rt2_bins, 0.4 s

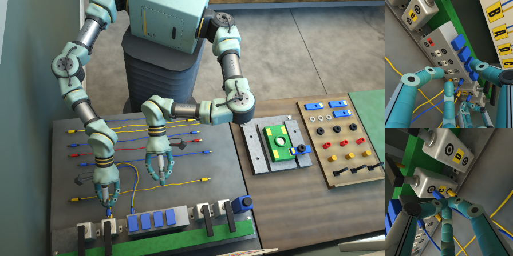R 757 38 98, 68 28 -67, -62 -26 -74, 1, tips 0 -10 144, 8 1 149, -8 1 149. L 627 188 177, 74 37 -56, 50 25 83, 38, tips 0 47 147, 15 -9 147, -15 -9 147. Base. Camera 882 246 1134, -44 -1 -90, -29 95 13

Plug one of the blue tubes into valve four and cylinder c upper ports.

0 132 129 130 128 128 128 254 128 128 128 127 128 128 129 127 129 128 128 128 128 128 128 185 128 128 128 128 128 128 128 128 128 128 128 128
